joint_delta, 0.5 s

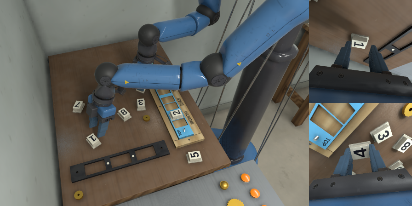R joints -18 -10 114 -3 -95 56, 389 -127 63, 15 0 -99, 62 78 9, 39. L joints -25 26 67 -12 -77 43, 616 20 65, 32 7 -94, -29 96 -3, 42. Torso joints 827. Base. Camera 640 577 782, -26 -61 -75, -92 40 0

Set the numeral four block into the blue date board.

R442485520482461062491 L495529443478517515500 B500500500
